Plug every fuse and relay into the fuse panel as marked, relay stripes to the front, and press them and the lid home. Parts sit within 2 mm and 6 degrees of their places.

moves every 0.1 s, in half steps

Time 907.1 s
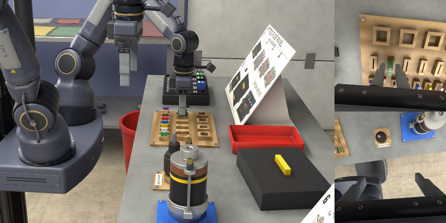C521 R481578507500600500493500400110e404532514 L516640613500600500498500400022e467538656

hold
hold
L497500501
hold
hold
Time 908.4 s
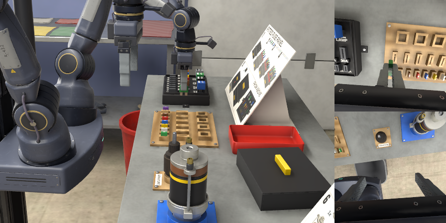C521 R481578507500600500493500400110e404532514 L517624629500600500498500400008e455534664

L506492600
L506496600
L506500591
L505502582
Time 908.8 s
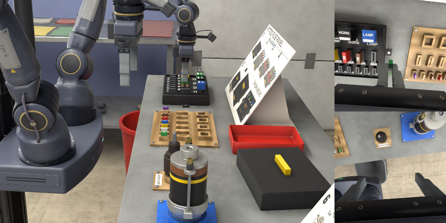C521 R481578507500600500493500400110e404532514 L518624648500600500498500400008e450534669

L503506566
L502510553
L501514535
L501518513
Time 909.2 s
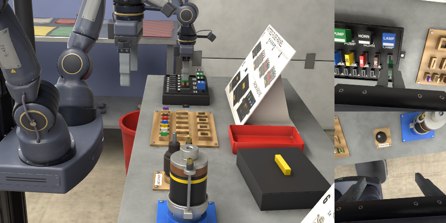C521 R481578507500600500493500400110e404532514 L519626659500600500498500400008e449534672

L499514502
hold
hold
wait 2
L497502501
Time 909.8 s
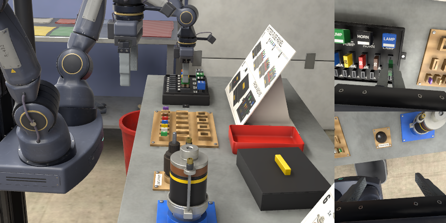C521 R481578507500600500493500400110e404532514 L520628659500600500498500400008e450535672

L499506502
L500510500
L498512499
L497518501
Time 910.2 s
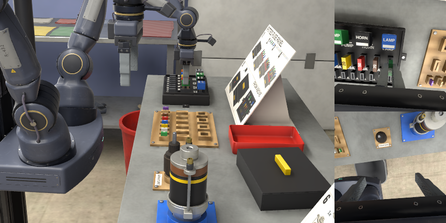C521 R481578507500600500493500400110e404532514 L520630659500600500498500400008e451535672

L496524500
L497524501
L497522501
hold
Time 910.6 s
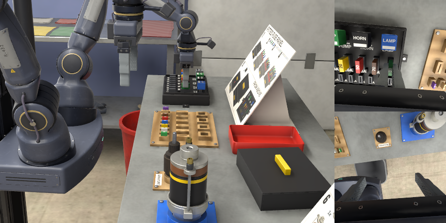C521 R481578507500600500493500400110e404532514 L520632659500600500498500400008e453536672

L496514500
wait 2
L496506500
L496498500
L496496500
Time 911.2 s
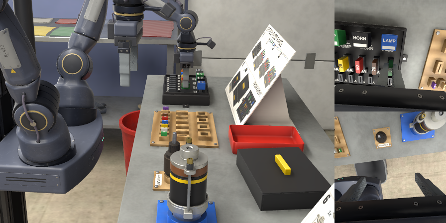C521 R481579507500600500493500400110e404532514 L520632659500600500498500400008e452536672

hold
hold
L496496498500500500511
hold
hold
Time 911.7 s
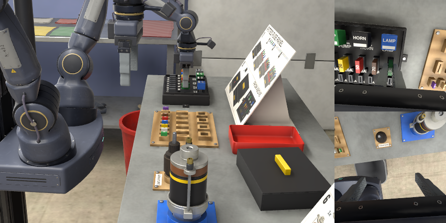C521 R481578507500600500493500400110e404532514 L520632659500600500498500400018e452535672

hold
L499488502
L499470502
L492462482
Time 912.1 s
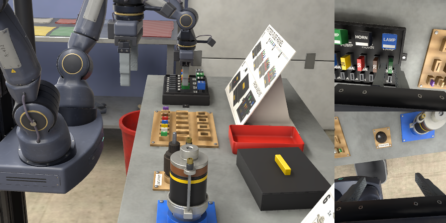C521 R481578507500600500493500400110e404532514 L520629659500600500498500400019e451535672

L484470450
L476480423
L467490406
L464496399
